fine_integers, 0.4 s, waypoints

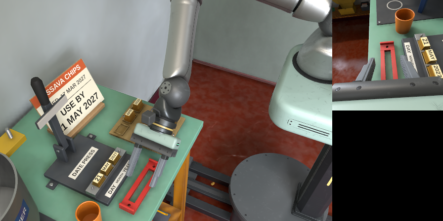R 364 508 47, 3 77 -64, 100 -3 0, 56. Camera 114 899 767, 29 -62 -72, -90 -43 0
36350,50827,4676,-17277,-16735,-8180,5585

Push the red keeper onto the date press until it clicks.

36347,50879,1682,-17231,-16771,-8043,5585
